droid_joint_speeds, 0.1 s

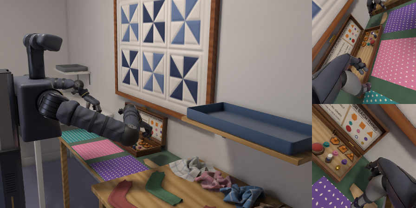R joints 64 34 -73 103 39 -74 55, 573 -83 118, 0 0 -100, 97 23 0, 70, tips 15 -12 123, 15 102 125, 6 43 75, -10 40 66, -22 39 59. L joints 45 89 -51 115 101 -50 -24, 445 355 178, 0 0 -100, -72 70 0, 29, tips 14 -25 125, 24 -69 125, 7 -69 125, -10 -40 66, -21 -39 60. Torso joints 631. Base. Camera -215 -1473 705, 52 82 -23, 85 -53 1

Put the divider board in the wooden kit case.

[-0.01, 0.01, 0.01, 0.00, -0.01, -0.02, 0.03, 0.29, -0.002, 0.060, 0.010, 0.002, -0.063, 0.011, 0.000, 0.000, 0.000, 0.000, 0.000, 0.000, 0.000, 0.000, 0.000, 0.00, 0.00, 0.00, 0.00, 0.00, 0.00, 0.00, 0.69, 0.000, 0.000, 0.000, 0.000, 0.000, 0.000, 0.000, 0.000, 0.000, 0.000, 0.000, 0.000, 0.000, 0.000, 0.000, 0.000, 0.000, 0.000, 0.00]
